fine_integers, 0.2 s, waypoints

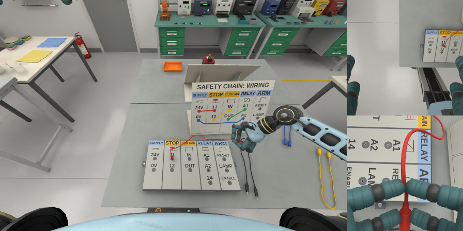R 384 -270 991, -2 51 -86, 100 3 0, 0, tips 19 -7 109, 19 8 109, -19 12 109, -19 -12 108. L 469 270 1468, 0 0 -100, 0 -100 0, 112, tips 19 66 131, 19 -66 131, -19 -66 131, -19 66 131. Base. Head 0 53. Camera 128 -1 1523, 60 0 -80, 0 -100 0
38400,-26956,99108,-18851,-19461,-5200,0,1858,-718,10943,1857,805,10899,-1857,1158,10877,-1857,-1152,10823,46910,27021,146768,-31415,0,32,11170,1856,6609,13105,1857,-6613,13102,-1857,-6612,13102,-1857,6612,13102,0,0,0,9,9193

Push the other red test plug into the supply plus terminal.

38457,-22124,102788,-17923,-17391,-7388,0,1857,66,10348,1857,-271,10128,-1857,167,10179,-1857,-176,10140,46916,27007,146774,-31424,-1,28,11170,1856,6609,13105,1857,-6613,13102,-1857,-6612,13102,-1857,6612,13102,-2,11,-1,12,9188
